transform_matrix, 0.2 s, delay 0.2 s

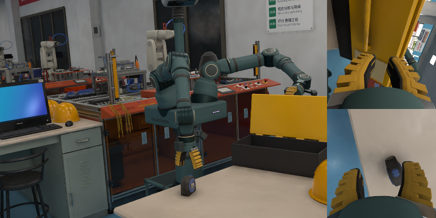R 606 -505 93, 3 0 -100, 99 9 3, 64. L 612 164 258, 19 -92 -33, 8 -32 94, 24. Camera 1752 -1506 580, -78 61 -17, 62 78 -7
right matrix: -0.095 0.995 0.033 0.606 0.995 0.095 -0.002 -0.505 -0.005 0.033 -0.999 0.093; gripper: 0.064
left matrix: 0.978 0.076 0.193 0.612 0.208 -0.322 -0.924 0.164 -0.008 0.944 -0.330 0.258; gripper: 0.024

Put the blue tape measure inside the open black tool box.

right matrix: 0.209 0.974 0.087 0.643 0.978 -0.208 -0.021 -0.544 -0.002 0.089 -0.996 0.094; gripper: 0.063
left matrix: 0.978 0.076 0.193 0.612 0.207 -0.321 -0.924 0.165 -0.008 0.944 -0.330 0.258; gripper: 0.021
